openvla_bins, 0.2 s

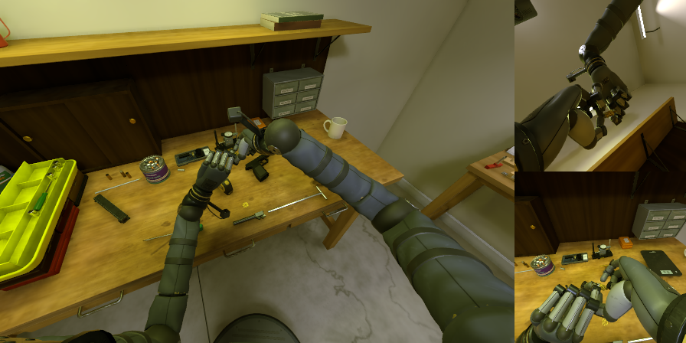R -72 -48 557, -59 54 60, 4 -73 69, 12, tips 17 28 106, 18 66 108, 6 43 74, -10 40 64, -22 40 58. L -81 -66 542, 29 -88 37, -50 19 85, 0, tips 17 -37 107, 19 -51 108, 7 -45 65, -10 -42 58, -22 -41 53. Head 3 46. Camera 615, 0 -69 -72

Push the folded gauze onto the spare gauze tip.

137 123 122 128 128 128 32 128 128 128 128 128 128 128 128 128 128 128 129 128 128 128 128 128 128 128 128 128 0 128 128 128 128 128 128 128 128 128 128 128 128 128 128 128 128 128
